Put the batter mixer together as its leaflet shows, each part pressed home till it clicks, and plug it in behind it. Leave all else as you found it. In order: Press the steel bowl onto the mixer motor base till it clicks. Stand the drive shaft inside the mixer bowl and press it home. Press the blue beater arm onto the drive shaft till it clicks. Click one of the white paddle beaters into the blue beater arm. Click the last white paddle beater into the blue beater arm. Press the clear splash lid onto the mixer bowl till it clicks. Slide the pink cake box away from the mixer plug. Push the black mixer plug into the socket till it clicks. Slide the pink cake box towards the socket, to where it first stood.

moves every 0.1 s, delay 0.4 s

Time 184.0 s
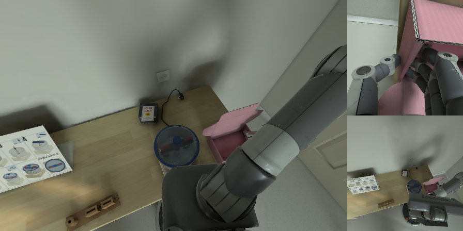C557 R613710352472586544412495454007t500480676i530512678m500510678r470510678e595559317 E496557

Rm500498500
hold
hold
Rt500499500i500501500m500500499
Rt500495502i500506502m500505502r500507503
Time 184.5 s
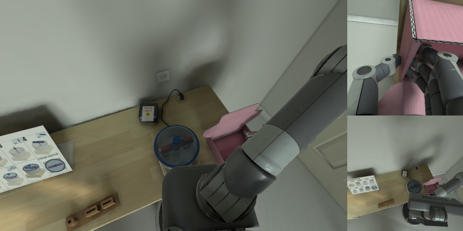C557 R613710352472586544412495454007t500481676i530512678m500511678r470510678e595559317 E496557

Rt500478506i500526507m500526506r500536508
Rt500456506i500574501m500554506r500580500
Rt500438500i500599482m500569499r500600480
Rt500444494i500584473m500557493r500575476
Rt500462492i500548475r500540480
Rt500480494i500520485r500516489
Rr500510492
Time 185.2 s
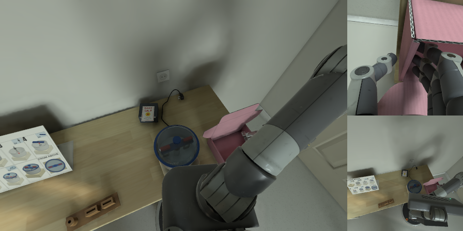C557 R613710352472586544412495453046t500464682i530538685m500533685r470542686e595559317 E496557

Rt500497499m500500499
R500494500t500508500m500491500r500505495
R500485500t500512500m500487500
R500473500500499500500t500511499m500488500
R500461500t500509499m500488500
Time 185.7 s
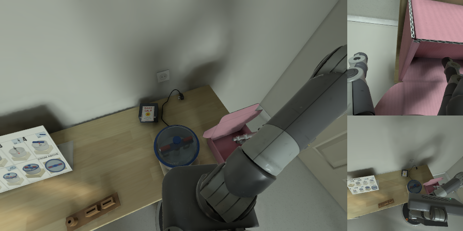C557 R613710352472586544412495453152t500408676i530623658m500589678r470620662e595559317 E496557

R500453500500499500500t500507499m500488500
R499450500500498501500t500507500m500488500
R499448500t500507500m500488500
R500447501t500508500m500488500
R498448502500498500500t500508500m500488500
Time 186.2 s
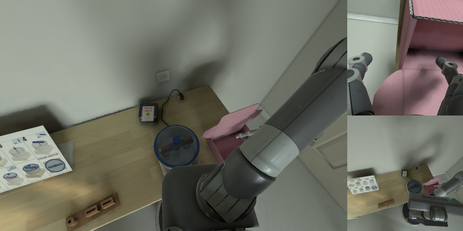C557 R613698352472586543412495453131t500420676i530625657m500575678r470620661e588551314 E496557

R496448504500497500500t500509500m500488500
R492450509501495501500t500509500m500488500
R488452514501494501500t500509500m500495500
R483455519501493501500t500510500m500495500
R478459524501491500500t500510500
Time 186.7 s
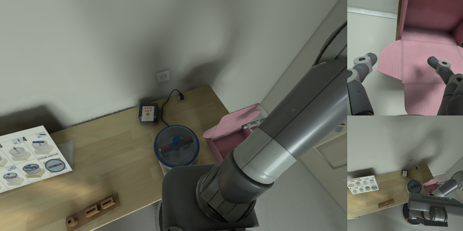C557 R613670352471586543413495451103t500430676i530625657m500556678r470619662e572535303 E496557

R474464528501490500500t500510500
R472468531501489501500t500510500
R470473533501488501500t500503499i500499501m500493499r500505496
R468478534502487500500t500516498i500496504m500473494r500502498
R466485536502486501500t500503500i500500501m500496500r500505496
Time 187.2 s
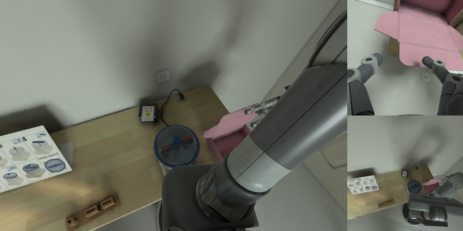C557 R603642362466585540421496439078t500444676i530625657m500545678r470619662e557526292 E496557

R465492538502484501500t500502500m500507501r500505496
R467501539502483501500m500516503r500505496
R468509537502482501500i500501499r500503497e509512527
R470517535503482500500
R473524532503482500500r500501499
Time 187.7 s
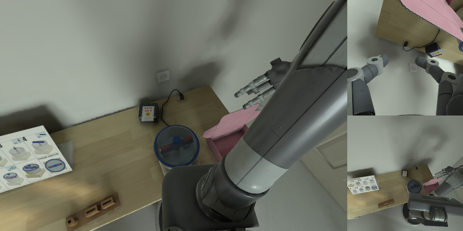C557 R586630380456584532438497422052t500456676i530624658m500531676r470620661e554527297 E496557

R474529531503482501500r500504497
R475531531502482500500
R476532530502482500500r500502498
R475533530503482500500
R475533530503483500500
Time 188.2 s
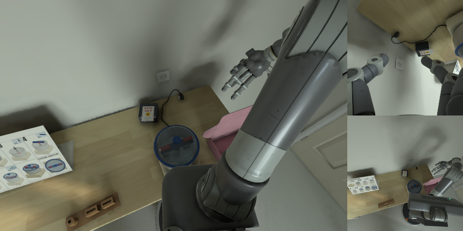C557 R570637398448583519465500406067t500454676i530623659m500544678r470622660e558534311 E496557

R475533530503483500500
R475534529502483500500
R475535527502483500500
R475536524503485500500
R476537520502488500500
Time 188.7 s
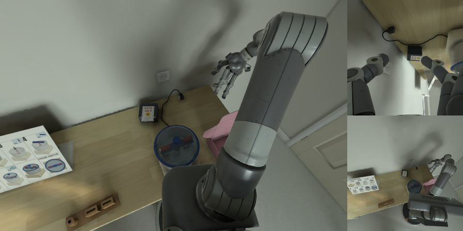C557 R556654414443582502500503400067t500454676i530623658m500544678r470625657e561551332 E496557

R478537515502491500500
R479538510502493500500
R481538505501495500500
R482537501501497500500
R486530500e495514506
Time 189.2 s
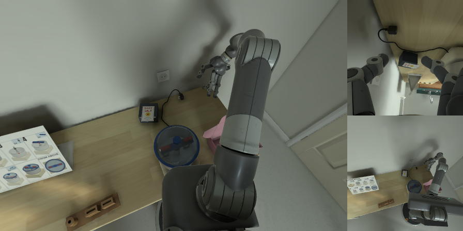C557 R543674428445582488531506405067t500454676i530623658m500544678r470625657e559574350 E496557

R490522498e498508503
R495513498
hold
R500500500500500499500
R500499500
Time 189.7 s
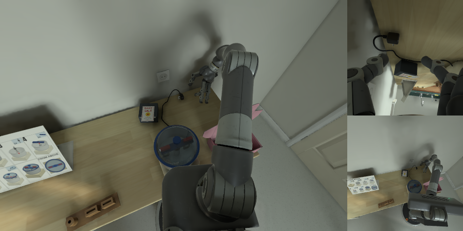C557 R532694430446582483539508408067t500454676i530623658m500544678r470625657e554589357 E496557

Rt500499500
R497503502t500497500m500503500
R491508505
R485514508500501500500
R480518508
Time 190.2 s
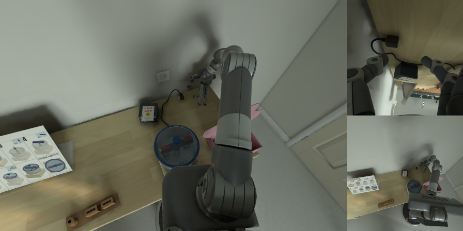C557 R531698430446583484539508408067t500454676i530623658m500544678r470625657e554590358 E496557

R480521506
R483521503
R485519500
R488518498501501500500
R489516498
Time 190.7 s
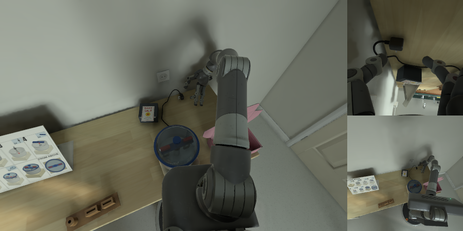C557 R525703433446583484539507408072t500451676i530623658m500547678r470625657e551596360 E496557

R491514497
R494509498
R498503499
hold
hold
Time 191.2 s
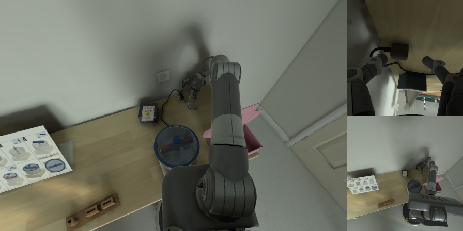C557 R517714433446583485538508408072t500451676i530623658m500547678r470625657e546602362 E496557

Rm500498500
Rm500485501
Rm500478496
Rm500478495
Rt500510500m500478494
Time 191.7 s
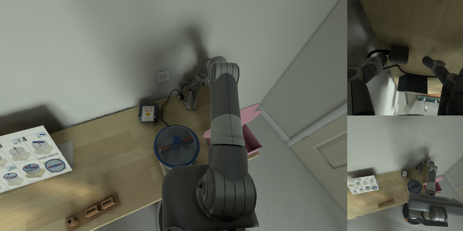C557 R515716433446583485538508408073t500451676i530623658m500547678r470625657e545603362 E496557

Rt500516500m500479492
Rt500521499m500480491
Rt500520498m500481490
Rm500481490
Rt500516497
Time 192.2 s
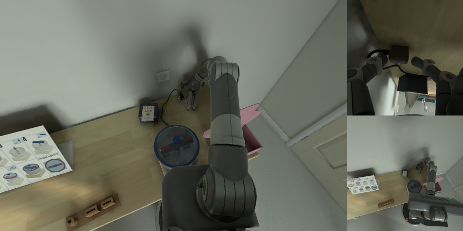C557 R515716433446583485538508408043t500453676i530623658m500520673r470625657e545603362 E496557

R500501499499500500500t500514496
Rt500512496
Rt500511495
R500500499
R501492498498502501500
R502483497495504502500
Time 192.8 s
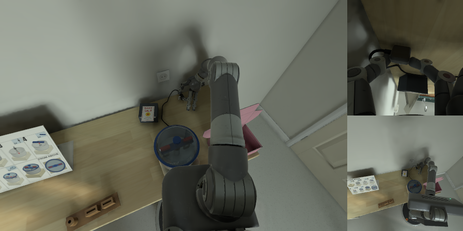C557 R515716433446583485538508408034t500459677i530623658m500516671r470625657e546603362 E496557

R503476496493506503500
R502474494491507504500
R500475494490508504500
R498478495489509505500e512496497
R496482495488510506500e513501498
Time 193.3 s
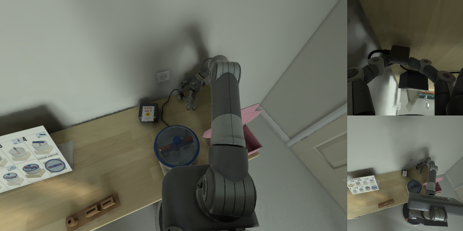C557 R516713432444581484535505406034t500457675i530623658m500514670r470625657e547601361 E496557

R495485496487510506500e510504498
R493488496487511506500e510507501
R491490497487511506500
R491491496487511506500
R492490496487511506500
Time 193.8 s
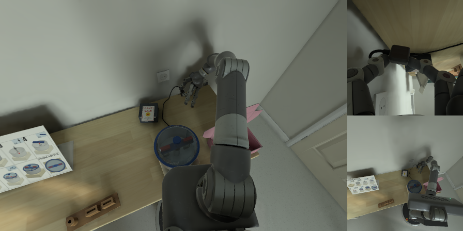C557 R515700429435573479519489402034t500457675i530623658m500514670r470625657e552597360 E496557

R491490496487511507500
R492491496487511507500
R492491496486512506500
R491490496486511506500
R491490496487511506500
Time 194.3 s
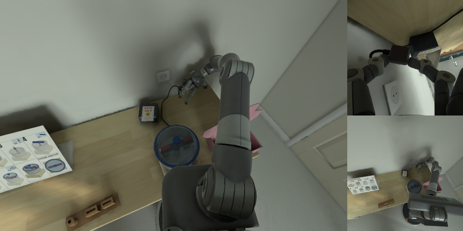C557 R510693427422558478499463407034t500457675i530623658m500514670r470625657e557599359 E496557

R492490496487512506500
R492489496487512506500
R492490496487511506500
R491490496487511506500
R491490495487511507500
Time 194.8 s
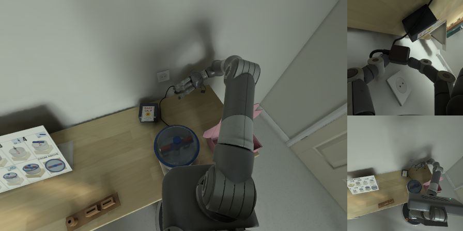C557 R505688425413545482486442420034t500456675i530623658m500514670r470625657e560597358 E496557

R491490495487511507500
R492490495487511506500
R491490496487511506500
R491489496487511506500
R491490495486511506500
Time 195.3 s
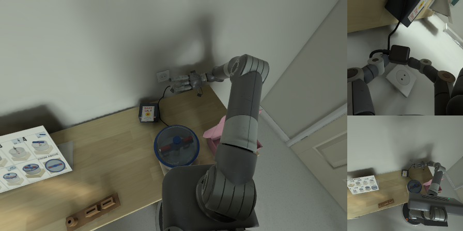C557 R500682423405532493478422441034t500456675i530623658m500514670r470625657e564592356 E496557

R491490495487511506500
R491491495488511506500e508488492
R492491496489510505500e508490493
R494493496491507504500
R496496498494505503500
